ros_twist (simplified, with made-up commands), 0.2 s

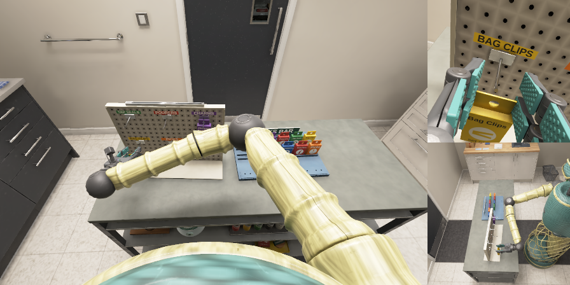R 648 367 167, 91 1 -42, 1 -100 0, 43. Base. Camera 130 3 795, 69 2 -73, 3 -100 0

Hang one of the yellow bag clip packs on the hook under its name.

twist: {linear: {x: 0.072, y: -0.003, z: -0.007}, angular: {x: 0.00, y: 0.00, z: 0.00}}
gripper: {position: 0.041}
cmd_vel: {linear: {x: 0.000, y: 0.000}, angular: {z: 0.00}}
